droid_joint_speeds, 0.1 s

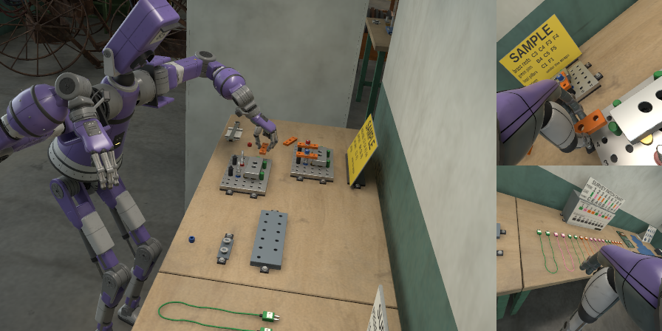R joints 145 93 -78 124 -98 102 -132, 375 -406 318, 0 0 -100, 92 -38 0, 96, tips 15 -12 123, 21 106 124, 4 106 125, -13 107 122. L joints 122 94 -106 123 52 -59 60, 438 408 79, -1 0 -100, -95 -32 0, 21, tips 15 -30 124, 24 -65 125, 6 -65 125, -10 -42 56. Torso joints 427. Base. Camera 1177 -1189 954, -39 78 -48, 87 48 7

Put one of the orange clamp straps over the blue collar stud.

[0.00, 0.00, 0.00, 0.00, 0.00, 0.00, 0.00, 0.00, 0.000, 0.000, 0.000, 0.000, 0.000, 0.000, 0.000, 0.000, 0.000, 0.000, 0.000, 0.000, -0.03, 0.03, 0.10, 0.07, 0.34, 0.25, -0.74, 0.94, 0.000, 0.000, 0.000, 0.000, 0.000, 0.000, 0.000, 0.000, 0.000, 0.000, 0.000, 0.000, 0.000, 0.000, 0.000, 0.00]
